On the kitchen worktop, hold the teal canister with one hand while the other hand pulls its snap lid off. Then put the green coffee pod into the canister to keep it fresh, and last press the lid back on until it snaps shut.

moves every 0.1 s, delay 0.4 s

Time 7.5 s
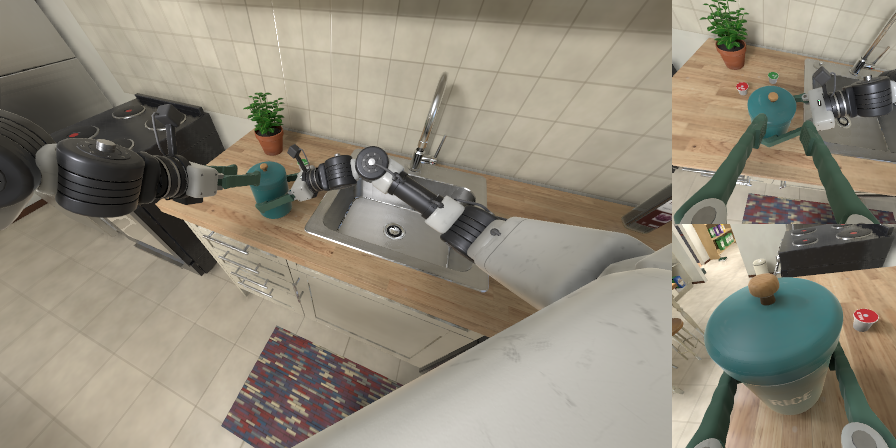C550 R451618379414547521524500597111e580598325 L450581357530557576593500463048e373568260

R500507500 L505509512
R500504499 L503505506
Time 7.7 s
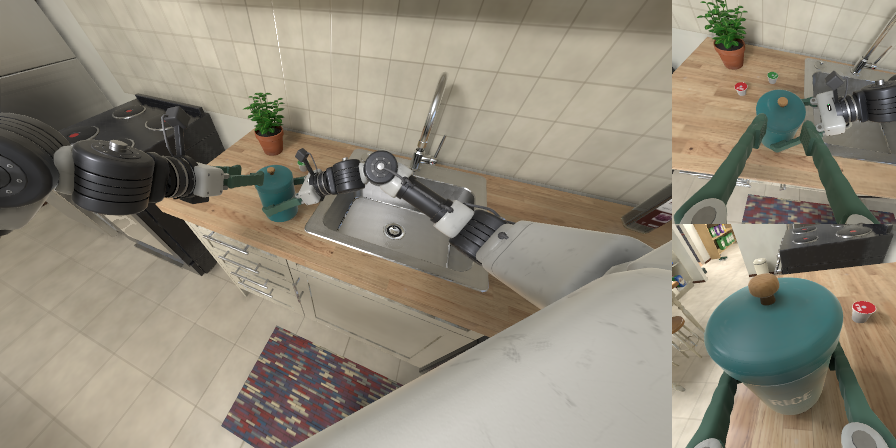C550 R454620378414547520523500597111e583599323 L451583360530558576593500463048e375570261

hold
hold
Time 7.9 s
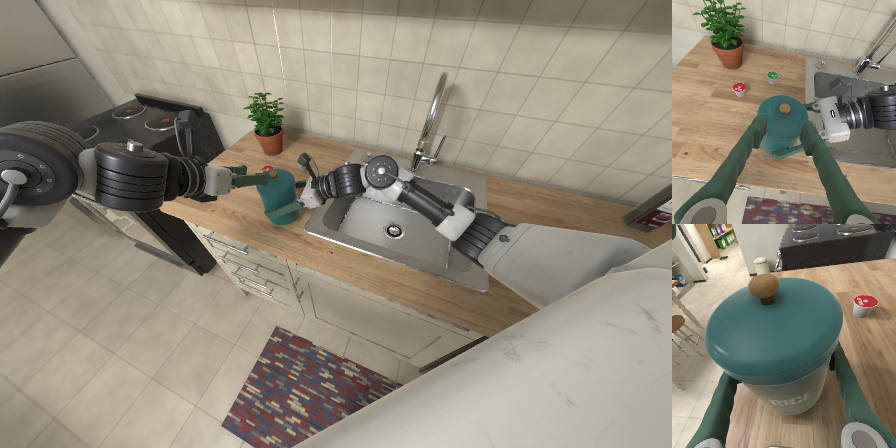C550 R455623378414547520523500597111e583600322 L452586364530558576593500463048e377571262

hold
L503506508
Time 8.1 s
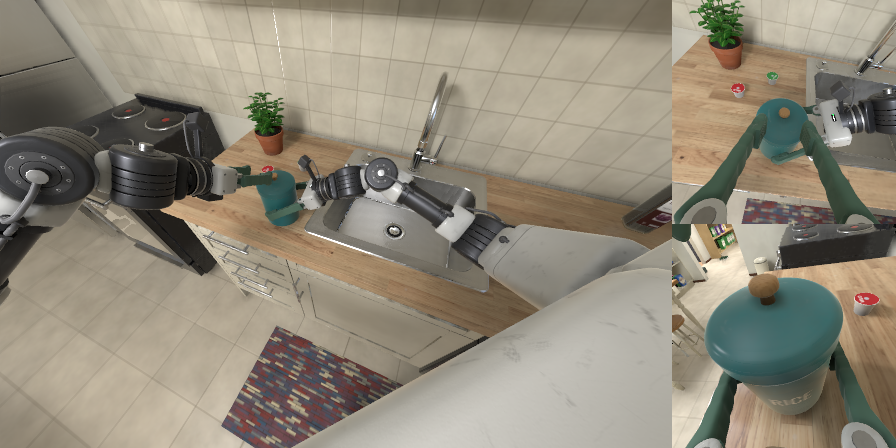C550 R455624378414547520523500597111e583600322 L453587366530558576593500463048e378572262

L507513517
L510517523
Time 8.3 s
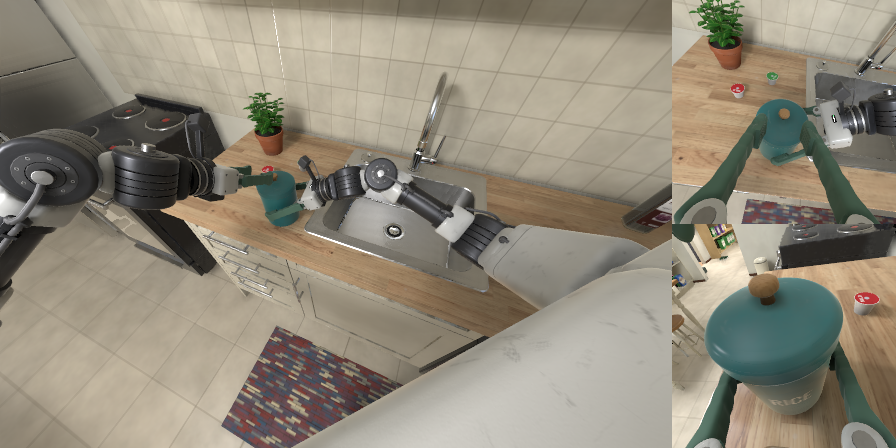C550 R454624378414547520523500597111e583600322 L453587366530557576593500463048e378572262

L510518524
L509516522
